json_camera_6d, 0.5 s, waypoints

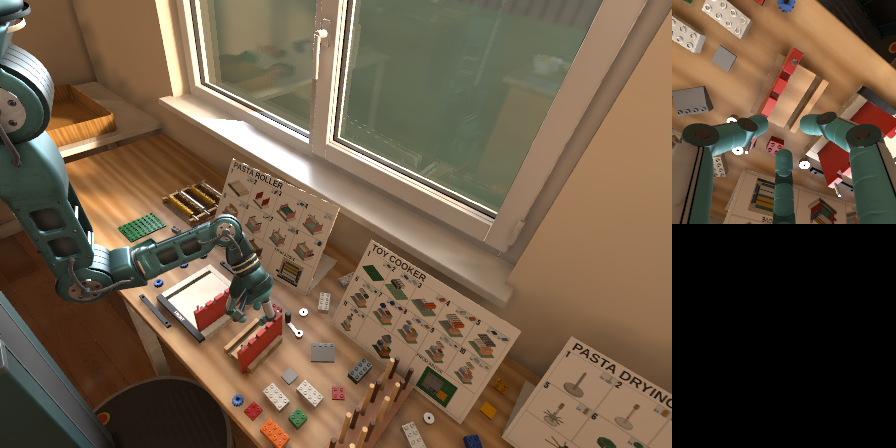R -201 221 893, -10 76 64, -80 -45 40, 36, tips 0 -26 152, 23 13 152, -23 13 152. Base. Camera 918, 10 -76 -64
{"arm": {"position": [-0.201, 0.221, 0.893], "rotation": [-0.593, 0.468, -0.655, -0.799, -0.447, 0.403], "gripper": 0.036, "thumb": [0.000, -0.026, 0.152], "index": [0.023, 0.013, 0.152], "middle": [-0.023, 0.013, 0.152]}, "base": [0.000, 0.000, 0.000]}

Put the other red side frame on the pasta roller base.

{"arm": {"position": [-0.189, 0.234, 0.891], "rotation": [-0.589, 0.475, -0.654, -0.803, -0.439, 0.404], "gripper": 0.036, "thumb": [0.000, -0.027, 0.152], "index": [0.023, 0.013, 0.152], "middle": [-0.023, 0.013, 0.152]}, "base": [0.000, 0.000, 0.000]}
